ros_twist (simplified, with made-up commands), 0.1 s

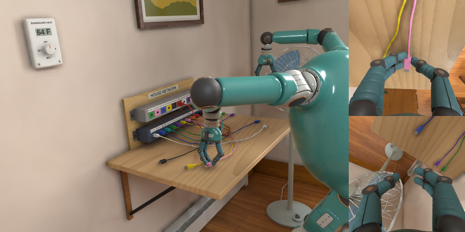R 517 -366 234, 10 -7 -99, 72 69 2, 29, tips 0 -23 146, 12 23 147, -12 22 146. L 341 347 30, 1 12 -99, -99 -13 -2, 9, tips 0 16 144, 12 -7 146, -12 -13 145. Base. Camera -406 1186 553, 72 -64 -27, -68 -73 -9

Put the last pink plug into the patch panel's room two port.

right_twist: {linear: {x: 0.000, y: 0.000, z: 0.000}, angular: {x: 0.00, y: 0.00, z: 0.00}}
right_gripper: {position: 0.029}
right_thumb: {thumb_x: 0.000, thumb_y: 0.000, thumb_z: 0.000}
right_index: {index_x: 0.000, index_y: 0.000, index_z: 0.000}
right_middle: {middle_x: 0.000, middle_y: 0.000, middle_z: 0.000}
left_twist: {linear: {x: 0.089, y: -0.031, z: 0.062}, angular: {x: 0.00, y: 0.00, z: -0.62}}
left_gripper: {position: 0.000}
left_thumb: {thumb_x: 0.000, thumb_y: 0.000, thumb_z: 0.000}
left_index: {index_x: 0.000, index_y: 0.000, index_z: 0.000}
left_middle: {middle_x: 0.000, middle_y: 0.000, middle_z: 0.000}
cmd_vel: {linear: {x: 0.000, y: 0.000}, angular: {z: 0.00}}
